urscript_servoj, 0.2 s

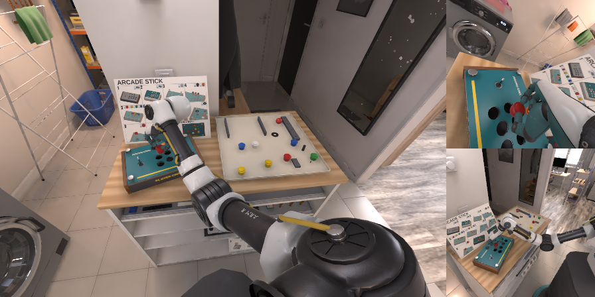R joints 48 2 76 20 -89 -26, 643 -189 107, 0 1 -100, 86 51 0, 10, tips 18 29 107, 18 63 108, 7 45 63, -10 43 56, -22 42 51. Torso joints 364. Base. Head -38 42. Camera 72 -54 611, 57 -46 -69, -61 -79 2
servoj([0.8321, 0.0326, 1.3179, 0.3493, -1.5537, -0.4570])
rq_move(228)
set_thumb([0.018, 0.029, 0.107])
set_index([0.018, 0.063, 0.108])
set_middle([0.007, 0.045, 0.063])
set_ring([-0.010, 0.043, 0.056])
set_little([-0.022, 0.042, 0.051])
set_torso([0.364])
set_base([0.000, 0.000, 0.0000])
set_head([-0.6618, 0.7331])

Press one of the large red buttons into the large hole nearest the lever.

servoj([0.8349, -0.0012, 1.2820, 0.3045, -1.5109, -0.4493])
rq_move(255)
set_thumb([0.018, 0.035, 0.105])
set_index([0.019, 0.056, 0.105])
set_ring([-0.010, 0.044, 0.056])
set_little([-0.021, 0.042, 0.051])
set_base([0.000, 0.000, -0.0003])
set_head([-0.6608, 0.7329])
